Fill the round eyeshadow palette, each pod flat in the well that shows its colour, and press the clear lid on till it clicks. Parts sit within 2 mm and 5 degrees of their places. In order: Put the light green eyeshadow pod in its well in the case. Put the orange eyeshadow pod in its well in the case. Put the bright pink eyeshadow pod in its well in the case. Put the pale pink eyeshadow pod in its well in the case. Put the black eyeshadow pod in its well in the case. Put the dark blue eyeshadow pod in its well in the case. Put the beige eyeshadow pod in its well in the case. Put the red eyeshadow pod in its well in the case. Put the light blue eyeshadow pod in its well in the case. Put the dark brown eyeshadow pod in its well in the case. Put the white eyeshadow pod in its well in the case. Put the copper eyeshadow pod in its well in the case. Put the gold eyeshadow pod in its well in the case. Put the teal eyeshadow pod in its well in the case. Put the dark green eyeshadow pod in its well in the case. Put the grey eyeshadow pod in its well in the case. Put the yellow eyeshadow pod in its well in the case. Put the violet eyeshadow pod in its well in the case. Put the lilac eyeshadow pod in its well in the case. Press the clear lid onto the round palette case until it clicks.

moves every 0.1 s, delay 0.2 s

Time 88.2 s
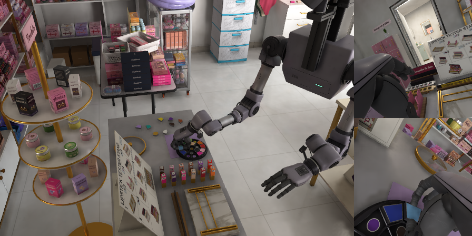C535 R503771560498600500400498503012t515527609i522562609m505545563r488543556l472540551e597730603 L590719448446584496573549548096t515512623i526395624m505394625r484394622l460398603e678731516

Rt500499500i500501500
Rt500497500i500502500
Ri500502500
Rt500499500i500503500m500499502r500499502l500499502
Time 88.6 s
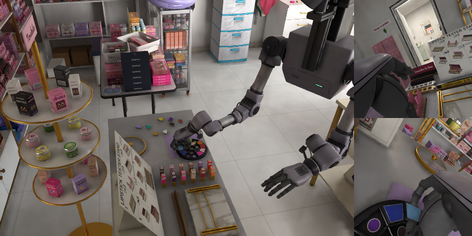C535 R503772560498600500400498503014t515525608i522564610m505545563r488543556l472540551e597730602 L590719448445584496573549548096t515512623i526395624m505394625r484394622l460398603e678731516

R500498501i500503500m500499506r500499505l500499504
R499490504500499500500i500503500m500498507r500497507l500499504
R498482509500497500500m500499507r500498506l500499505
R495482524500492500500m500500506r500499505l500499504
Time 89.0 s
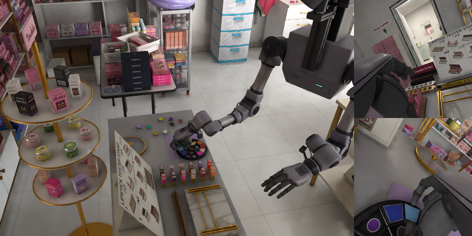C535 R503770560498600500400498503017t515524608i523568610m505544568r488541560l473539554e597730603 L590719448445584496573549548096t515512623i526395624m505394625r484394622l460398603e678731516

R492489540500488499500i500501500l500499504
R489495552500485499500r500500502
R488498556500483499500m500500501
R488499557500482499500r500500501
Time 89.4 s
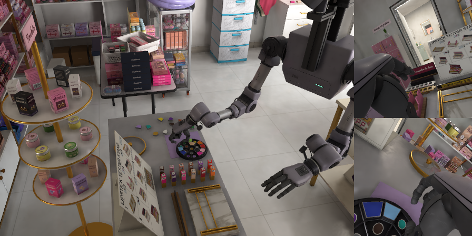C535 R500765572498600500401498490018t515524608i523569610m505544573r489540565l473538559e592729623 L590719448445584496573549548096t515512623i526395624m505394625r484394622l460398603e678731515

R488500557500482500500
R488500558500482500500t501500500
R489500556500482499500
R489502554499483499500
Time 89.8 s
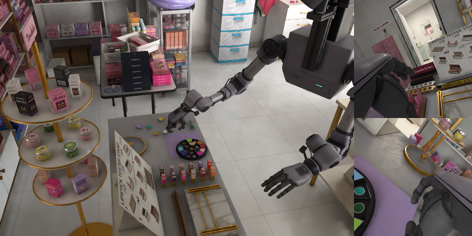C535 R495765596499600501407499464018t515524608i523570610m505543574r489540566l473538559e584713657 L590719449445584496573549548096t515512623i526395624m505394625r484394622l460398603e678731515

R489505548499486499500
R493507533499490500500
R496509520500494500500
R498508509
